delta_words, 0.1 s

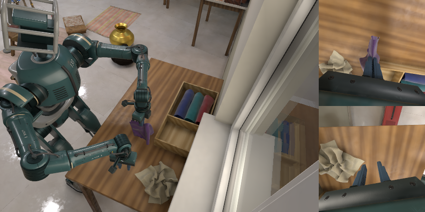R -101 984 461, -1 100 0, -98 -1 18, 31. L -34 939 684, 0 100 0, 42 0 91, 3. Base. Camera 1102, 5 76 65, 100 -6 0

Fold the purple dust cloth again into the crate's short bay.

R right 0 L right 2 up 19 near 8 ccw 1 open 1 B500500500
